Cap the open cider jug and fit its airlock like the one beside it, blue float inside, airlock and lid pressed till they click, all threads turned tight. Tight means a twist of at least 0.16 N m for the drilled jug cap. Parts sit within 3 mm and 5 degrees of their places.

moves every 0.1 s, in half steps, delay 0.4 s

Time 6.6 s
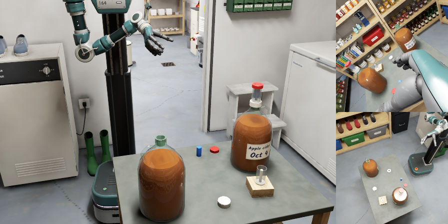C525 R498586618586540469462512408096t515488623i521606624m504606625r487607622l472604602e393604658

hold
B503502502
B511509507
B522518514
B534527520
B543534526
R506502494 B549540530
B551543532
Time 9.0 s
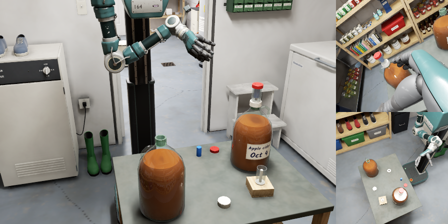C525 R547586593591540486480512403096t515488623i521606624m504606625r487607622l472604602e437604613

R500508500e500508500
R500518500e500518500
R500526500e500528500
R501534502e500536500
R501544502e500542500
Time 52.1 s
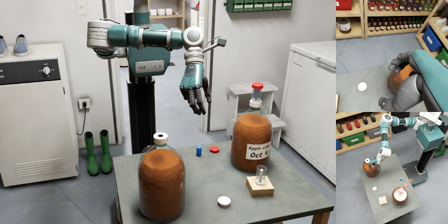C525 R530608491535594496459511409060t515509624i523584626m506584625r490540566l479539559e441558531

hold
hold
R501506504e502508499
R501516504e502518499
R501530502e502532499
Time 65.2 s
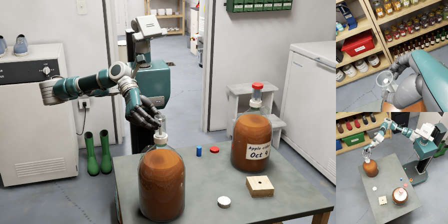C525 R491613473576560475469500405028t516524624i524567626m508566625r490542557l478542552e389612538

R504552494506500504500
R506554494
R508554493
hold
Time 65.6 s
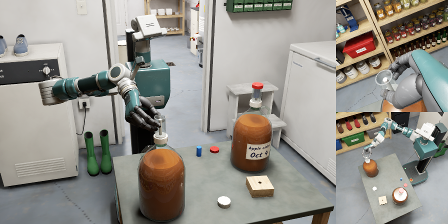C525 R491614473577559474470498405027t519524624i525567626m506566625r490543556l478542551e388613539

hold
R507534495t501552470i495468486m497474486
R507516495t499546477i496472489m498477489
R508500497t498540483i496475491m497480491
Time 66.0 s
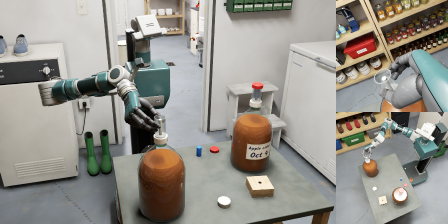C525 R490615473577558474470497405027t522525624i524567626m507566625r490543556l478542551e388614539

R506484500t496534487i495480493m496484493
R506484500t497531489i496482494m496486494
Rt500529491i497483495m499488495
Rt502528491i498484495m500489496
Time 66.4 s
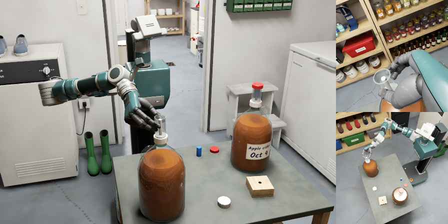C525 R490615473576560475470499405028t523523624i526567626m510566625r490543556l478542551e388614539

R503492503t502527492i498485496m500490496
Ri498486496m500491497
R501498504500500500500t502526493
Rt503526493
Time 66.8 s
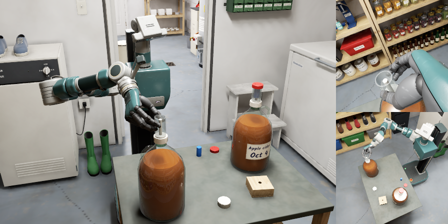C525 R491614472575561476469501405028t518522624i524566626m506565625r490543556l478542551e389612538

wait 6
R503496503t502519495i499490497m500493497
R505492502t501505499i500497499m500498499
R505492502497500499500t500499500i500501500m500501500
Rt500499500i500501500m500501500
Rt501499500i500502500m500502500
R499496503t501498500i500502500m500502500
R487490506t500495500i500508500m500507500r500499502l500499501
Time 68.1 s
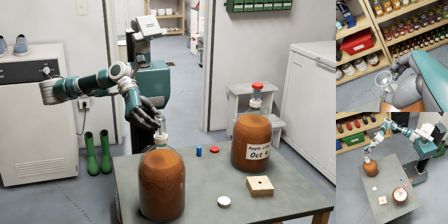C525 R491614472575562476469501405030t518521625i524567626m506566625r490543556l478542551e389612538

R472482512t498491500i500512500m500513500r500498504l501499504
R455474518t498491500i500512499m500513500r500497505l501499503
R450468520t498495500r500499506l501499505
R457472517
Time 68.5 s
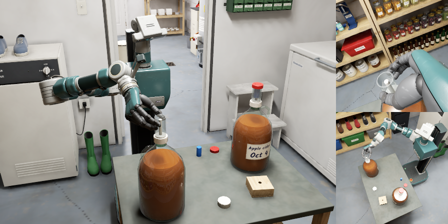C525 R491613473576561476469500405035t518519625i524570626m506569625r490543556l478542551e389612538

R470480512t499500500r500500504l500500503
R487490506l500500502
Rr500500502l500500502
Rr500500501
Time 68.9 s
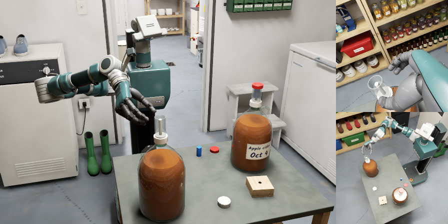C525 R482607475576561476469500405057t516510625i524583625m506582625r490540562l478540556e384611542

R501498504
Rl501499501
Ri500501501m500499500
Rt499495500i498507501m499490497
Rt499487500i495514500m499470480
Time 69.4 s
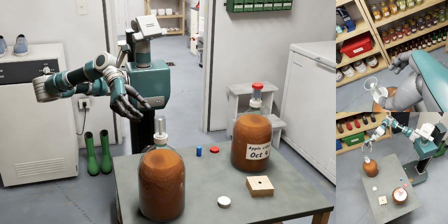C525 R479606476576561476469500405058t516510625i524583625m506583625r490540566l478540559e381611544

Rt500481499i494518498m500464461
Rt500483498i494515497m501474459
Rm501490474
Ri498503499
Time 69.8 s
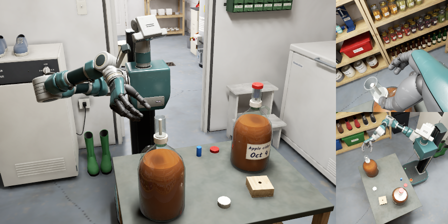C525 R479605476576561476469500405059t515509625i523586626m506580625r490540566l479539560e381611544

Rm500500494
hold
hold
Rm500500499
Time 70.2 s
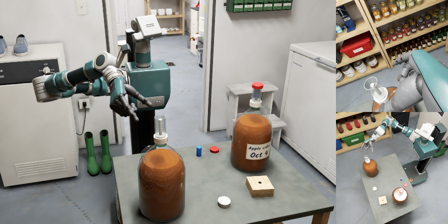C525 R479605476576561476469500405070t515489623i516605624m506543581r490540566l479539560e381611544

hold
hold
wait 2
R487498513500496500500t500510501i499488502
R476502527500492500500t500516501i499482502
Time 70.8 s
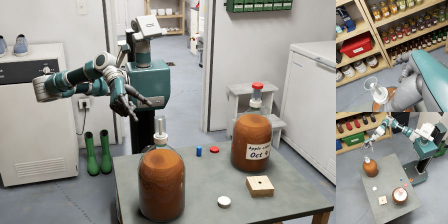C525 R479605476576561476469500405071t515488623i515606623m506543575r490540566l479539560e381611544

R482522553499482503500t500515501i500483501
R504546573499472503500t500513500i500488500
R526566582499466503500t500513500i500489500
R540574579499464503500t500507500i500494500m500500499
R550576576499464503500t500501500i500499500e484526510
R553576575501462502500t500499500i500499500
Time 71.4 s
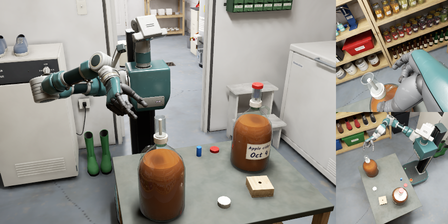C525 R476607481577561480475500403049t515502624i515589625m506543575r490540566l479539560e376613547

R557574573501462502500t501508499i501491499m500500499r500500499l500500499
R558576571499464504500t500501500i500498500m500500501r499500500l500501500
R562576570499464504500t500503500i500497500m500500501
R562576570499464503500t500499501i500504501r500500501
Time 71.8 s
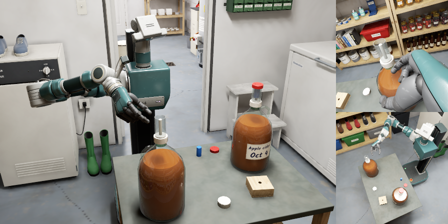C525 R482621497578562498498499400034t515512624i515580625m506544574r490540566l479539560e371620550

R562576570499462503500i500502500
R564576569499462503500l500499500
R565576566499464503500e539528467
R565578566501464502500e548528467
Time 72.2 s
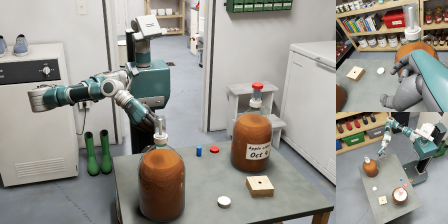C525 R494636512575564517523499403030t515515624i515576625m506543574r490540566l479539559e373625548

R565576566499464503500e550526466
R565576564499464503500e558532465
R565576564499464503500
R564576563499466503500
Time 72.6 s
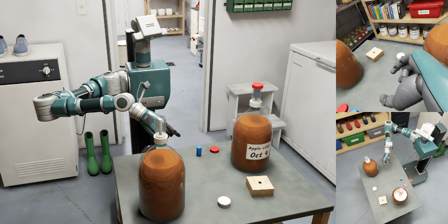C525 R506652526567565535547499412031t515515625i515578625m506544574r490540566l479539560e380631542

R558568556499470503500
R549560549501478502500
R533544535501488502500
R521532524
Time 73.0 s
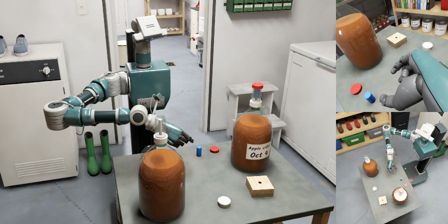C525 R518667539555566550568499426031t515515625i515578625m506544574r490540566l478539560e391637535

R510516511
hold
hold
hold
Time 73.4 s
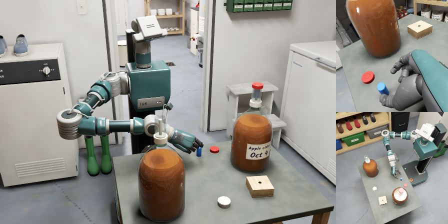C525 R527679549545567559579500439031t515515625i515578625m506544575r490540566l478539560e403644531

R505506507t500506499i500495500
R508512510
R510520516500498500500
R512522515t500504500i500496500
R512522517i500496500
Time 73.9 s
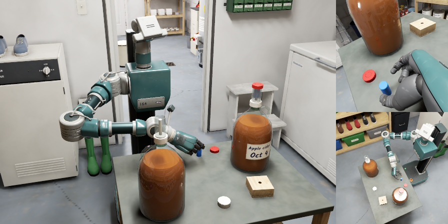C525 R529681551545567559579501439031t515515625i515578625m506544575r490540566l478539560e404645530

R512518515t500503500i500496500
Rt500503500i500496500
Rt500504500i500496500
R501500502i500496500
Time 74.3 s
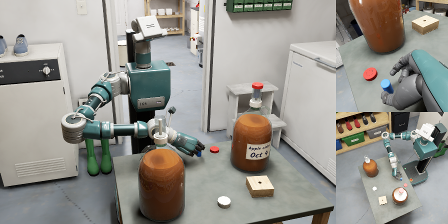C525 R530685553545567559579500439022t515521624i515573625m506544574r490540566l478539560e406648530

Rt499504500i499496500
Rt500504500i500496500
Rt500504500i500495500
Rt500504500i501495500
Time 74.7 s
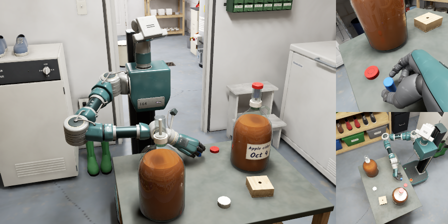C525 R531687554545567559579500439016t516525624i515568625m506543574r490540566l478539560e408650530

Rt499500500i500499500
Rt500505498i500495498m500500498r500500498l500501499
R500490500m500500497r500500497l501500497
R496474495500504500500t501507498i501494498m500500497r500500497l501500497
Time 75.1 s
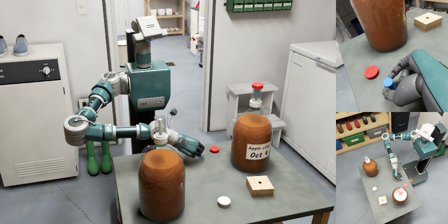C525 R531687554545567559579500439010t515529624i515564626m506543574r490540566l478539560e408651530

R484450484497510499500t501506499m500500497r500500497l501500497
R470430468497520499500m500500497r500500497
R456418454500528500500m500500497r500500497l500501498e445456513
R449414444500532500500m500500497r500501498
